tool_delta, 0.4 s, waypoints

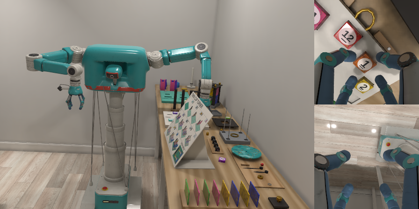R -449 538 1658, 0 100 0, 60 0 80, 67, tips 0 -40 123, 41 0 123, 0 40 123, -40 0 123. L 331 605 1803, -1 100 0, 100 1 9, 45, tips 0 28 123, 29 0 123, 0 -30 123, -28 0 123. Base. Camera 665, 2 29 96, 100 -6 0

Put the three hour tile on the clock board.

R500500500500500500501i499500500m500500500r500500500 L548581477499500434496t500500501i498500500m500503500r501500500 B500500500
